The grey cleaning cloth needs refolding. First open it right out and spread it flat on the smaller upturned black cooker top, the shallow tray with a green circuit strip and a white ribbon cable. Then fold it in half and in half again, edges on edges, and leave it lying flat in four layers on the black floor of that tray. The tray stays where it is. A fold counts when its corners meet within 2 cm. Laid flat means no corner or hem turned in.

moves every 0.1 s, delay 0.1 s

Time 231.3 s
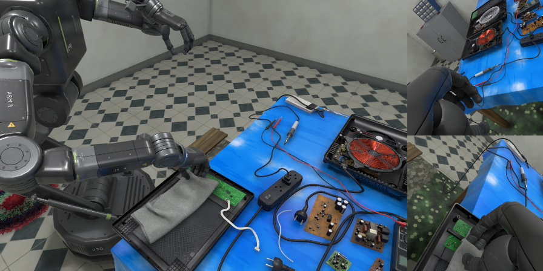C539 R488658396503600504563495578011t515531624i521558626m504557626r488560621l472559609e405593342 L477585471517598495404517524029t515475624i521432625m504432625r488431622l472429609e443583547

R498498500t500504501i500494500m500494500r500496500l501494500
R498497500t500506500i500494499m500494499r500496500l501494500
Rt500509499i500493498m500494499r500495500l501495500
R499497500r500495500
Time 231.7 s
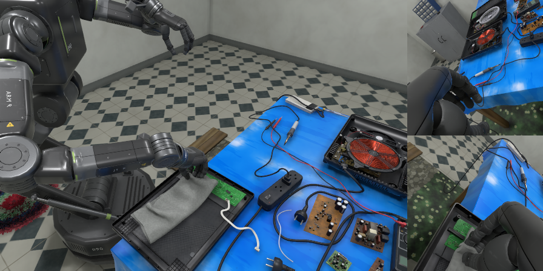C539 R487658396504600504563495578004t516532626i521552626m504551627r488555621l472552610e405593341 L477585471517598495404517524029t515475624i521432625m504432625r488431622l472429609e443583547

R499496501t500512497m501496498r500493500
R500494501t500519494i498491497m501494497
R500492501t501524491i498488495m501492496
R500492500
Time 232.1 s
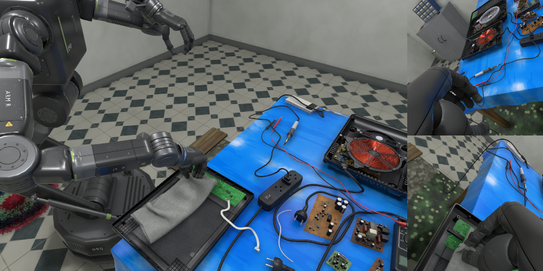C539 R487657396503600504563495578001t517534626i522551626m504549626r487548622l473549609e404592341 L477585471517598495404517524029t515475624i521432625m504432625r488431622l472429609e443583547

hold
R499497501
hold
hold
hold
